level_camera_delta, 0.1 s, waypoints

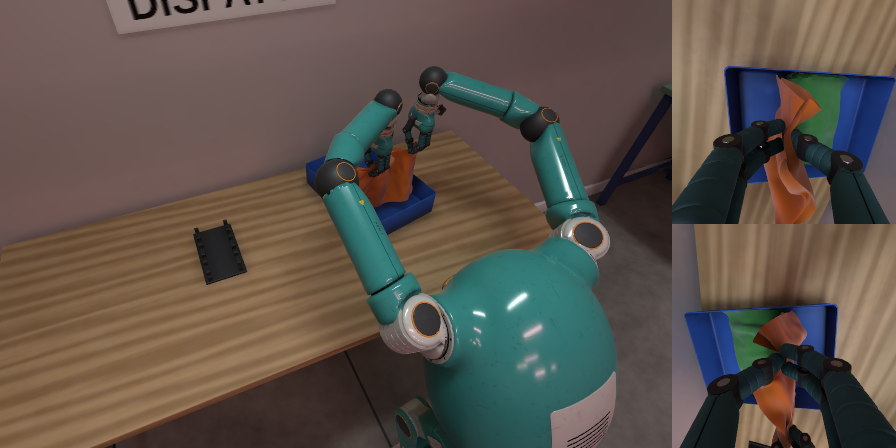R 243 747 1043, -7 99 13, 55 15 -82, 0, tips 0 -9 145, 12 4 146, -12 4 146. L 117 766 958, -8 99 12, -56 -15 81, 0, tips 0 11 145, 12 -7 147, -12 -5 147. Base. Camera 977, 1 72 69, 100 -1 0

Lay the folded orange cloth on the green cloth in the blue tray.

R503512501499501501500t500507497i500494497m500494498 L496512496499500500500t500491497i500506497m500507497 B500500500
